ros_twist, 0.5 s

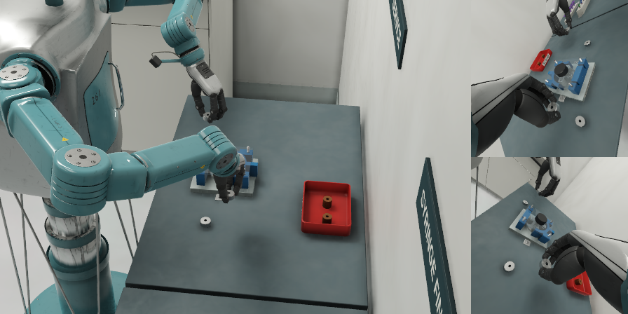R 452 -175 101, 0 0 -100, 27 96 0, 17, tips 15 32 124, 24 64 125, 6 63 125. L 360 121 103, -1 1 -100, -84 54 1, 16, tips 15 -31 124, 24 -62 125, 6 -62 125. Base. Camera 600 -1296 1062, -9 79 -61, 99 12 0

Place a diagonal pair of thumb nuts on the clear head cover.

right_twist: {linear: {x: 0.018, y: 0.119, z: 0.006}, angular: {x: 0.00, y: 0.00, z: 1.56}}
right_gripper: {position: 0.002}
right_thumb: {thumb_x: -0.003, thumb_y: 0.001, thumb_z: 0.001}
right_index: {index_x: 0.000, index_y: 0.000, index_z: 0.000}
right_middle: {middle_x: 0.000, middle_y: 0.000, middle_z: 0.000}
left_twist: {linear: {x: 0.015, y: -0.131, z: -0.024}, angular: {x: -0.01, y: -0.02, z: 0.68}}
left_gripper: {position: 0.002}
left_thumb: {thumb_x: 0.000, thumb_y: 0.000, thumb_z: 0.000}
left_index: {index_x: 0.000, index_y: 0.000, index_z: 0.000}
left_middle: {middle_x: 0.000, middle_y: 0.000, middle_z: 0.000}
cmd_vel: {linear: {x: 0.000, y: 0.000}, angular: {z: 0.000}}
